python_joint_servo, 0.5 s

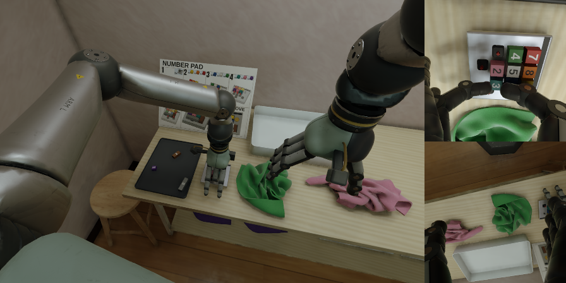R joints 134 26 -103 123 -74 36 98, 396 -76 1130, 0 0 -100, 0 100 0, 126, tips 0 -75 145, 23 74 147, 0 74 147, -23 74 147. L joints 93 29 -114 95 -68 1 -17, 523 156 835, -2 0 -100, 99 13 -2, 9, tips 0 15 129, 23 -86 142, 0 -12 131, -23 -83 143. Torso joints 736. Base. Camera 129 29 1462, 63 24 -74, 35 -93 0
right.servo_j([2.334, 0.448, -1.796, 2.141, -1.287, 0.636, 1.707])
right.gripper.move(0.126)
right.move_thumb(0.000, -0.075, 0.145)
right.move_index(0.023, 0.074, 0.147)
right.move_middle(0.000, 0.074, 0.147)
right.move_ring(-0.023, 0.074, 0.147)
left.servo_j([1.623, 0.503, -1.985, 1.665, -1.186, 0.022, -0.289])
left.gripper.move(0.009)
left.move_thumb(0.000, 0.015, 0.129)
left.move_index(0.023, -0.086, 0.142)
left.move_middle(0.000, -0.012, 0.131)
left.move_ring(-0.023, -0.083, 0.143)
torso.move(0.736)
base.move(0.000, 0.000, 0.000)

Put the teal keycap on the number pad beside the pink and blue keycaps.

left.servo_j([1.622, 0.502, -1.986, 1.663, -1.185, 0.023, -0.290])
left.gripper.move(0.014)
left.move_thumb(0.000, 0.018, 0.128)
left.move_middle(0.000, -0.014, 0.131)
left.move_ring(-0.023, -0.082, 0.143)
